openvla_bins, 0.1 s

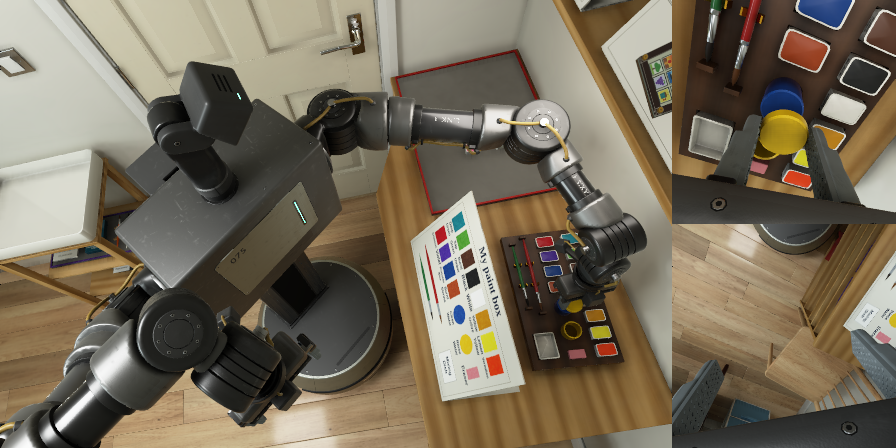R -74 239 670, 16 41 90, 66 -72 21, 110. L 548 178 1031, 18 54 82, 97 -26 -4, 39. Base. Camera 1178, -16 -41 -90

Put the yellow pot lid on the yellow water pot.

128 128 128 128 128 128 255 128 141 124 129 131 136 78 128 128 128
